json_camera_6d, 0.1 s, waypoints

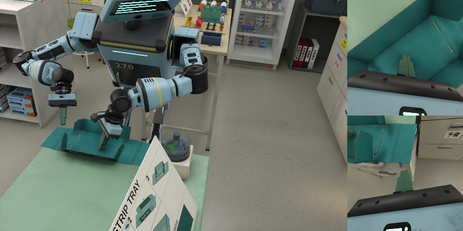R -480 29 1375, 6 98 -17, -99 3 -14, 0. L -281 121 1236, -42 84 34, -47 -52 71, 0. Base. Camera 824, 6 -83 -56
{"right": {"position": [-0.480, 0.029, 1.375], "rotation": [0.136, -0.181, -0.974, -0.989, 0.034, -0.145], "gripper": 0.000}, "left": {"position": [-0.281, 0.121, 1.236], "rotation": [-0.779, -0.138, -0.611, -0.468, -0.520, 0.715], "gripper": 0.000}, "base": [0.000, 0.000, 0.000]}

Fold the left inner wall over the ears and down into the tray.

{"right": {"position": [-0.480, 0.030, 1.375], "rotation": [0.149, -0.183, -0.972, -0.987, 0.038, -0.158], "gripper": 0.000}, "left": {"position": [-0.281, 0.126, 1.239], "rotation": [-0.782, -0.132, -0.609, -0.467, -0.522, 0.714], "gripper": 0.000}, "base": [0.000, 0.000, 0.000]}
